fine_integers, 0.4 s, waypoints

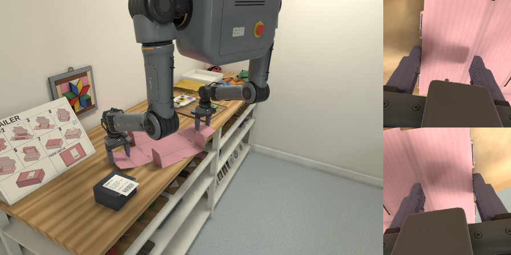R 356 -269 872, 0 6 -100, -1 -100 -6, 70. L 358 247 872, 0 -6 -100, -1 -100 6, 71. Base. Camera -616 671 1586, 66 -58 -47, -65 -76 3
35583,-26900,87217,-30794,86,-73,7001,35810,24741,87197,30794,-170,-57,7050,0,0,0

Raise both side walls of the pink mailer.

35590,-24354,90448,-31125,135,-51,6965,35809,22247,90416,31111,-117,-19,7017,2,-10,-2
